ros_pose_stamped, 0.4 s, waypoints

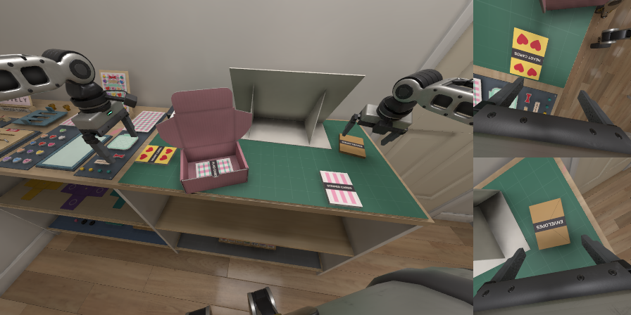R 444 -559 95, 27 -21 -94, -63 -78 -1, 110. L 548 228 128, 0 0 -100, -95 31 0, 107. Base. Head -14 45. Camera 119 -19 435, 69 -17 -71, -24 -97 0
right_pose: {position: {x: 0.4438, y: -0.5586, z: 0.0954}, orientation: {x: 0.929, y: -0.327, z: 0.164, w: 0.054}}
right_gripper: {position: 0.1100}
left_pose: {position: {x: 0.5477, y: 0.2282, z: 0.1280}, orientation: {x: 0.588, y: -0.809, z: 0.001, w: 0.003}}
left_gripper: {position: 0.1070}
base: {forward: 0.0000, left: 0.0000, turn_left: 0.000}
head: {pan: -0.238, tilt: 0.786}

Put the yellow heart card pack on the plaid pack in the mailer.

right_pose: {position: {x: 0.4438, y: -0.5589, z: 0.0950}, orientation: {x: 0.929, y: -0.327, z: 0.164, w: 0.054}}
left_pose: {position: {x: 0.6020, y: 0.1775, z: 0.1030}, orientation: {x: 0.559, y: -0.829, z: 0.000, w: 0.000}}
left_gripper: {position: 0.1100}
head: {pan: -0.236, tilt: 0.785}
